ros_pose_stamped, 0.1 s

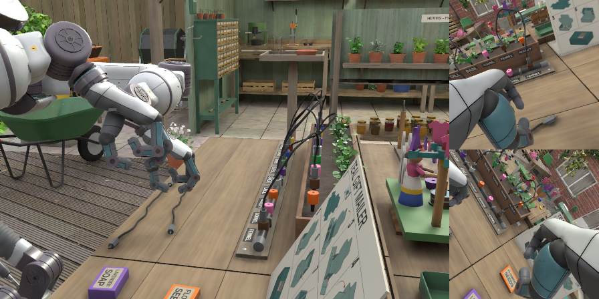R 703 -292 228, 11 -26 -96, 92 38 0, 9, tips 24 37 133, 26 79 135, 8 54 93. L 678 -46 82, 3 -21 -98, -99 -16 1, 9, tips 24 -37 133, 26 -80 135, 8 -54 93. Base. Camera 1051 -1026 499, -23 93 -28, 97 23 -1
right_pose: {position: {x: 0.7034, y: -0.2919, z: 0.2279}, orientation: {x: 0.550, y: 0.823, z: -0.077, w: 0.119}}
right_gripper: {position: 0.0092}
right_thumb: {thumb_x: 0.0242, thumb_y: 0.0371, thumb_z: 0.1332}
right_index: {index_x: 0.0261, index_y: 0.0793, index_z: 0.1354}
right_middle: {middle_x: 0.0084, middle_y: 0.0540, middle_z: 0.0926}
left_pose: {position: {x: 0.6777, y: -0.0457, z: 0.0822}, orientation: {x: 0.756, y: -0.645, z: 0.080, w: 0.073}}
left_gripper: {position: 0.0094}
left_thumb: {thumb_x: 0.0242, thumb_y: -0.0372, thumb_z: 0.1333}
left_index: {index_x: 0.0259, index_y: -0.0798, index_z: 0.1354}
left_middle: {middle_x: 0.0083, middle_y: -0.0543, middle_z: 0.0929}
base: {forward: 0.0000, left: 0.0000, turn_left: 0.000}

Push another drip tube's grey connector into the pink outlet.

right_pose: {position: {x: 0.6810, y: -0.3427, z: 0.2323}, orientation: {x: 0.599, y: 0.798, z: -0.038, w: 0.053}}
right_gripper: {position: 0.0096}
right_thumb: {thumb_x: 0.0242, thumb_y: 0.0365, thumb_z: 0.1327}
right_index: {index_x: 0.0259, index_y: 0.0798, index_z: 0.1353}
right_middle: {middle_x: 0.0085, middle_y: 0.0544, middle_z: 0.0919}
left_pose: {position: {x: 0.6784, y: -0.0567, z: 0.0604}, orientation: {x: 0.755, y: -0.646, z: 0.083, w: 0.072}}
left_gripper: {position: 0.0097}
left_thumb: {thumb_x: 0.0242, thumb_y: -0.0371, thumb_z: 0.1333}
left_index: {index_x: 0.0258, index_y: -0.0799, index_z: 0.1354}
left_middle: {middle_x: 0.0081, middle_y: -0.0548, middle_z: 0.0927}
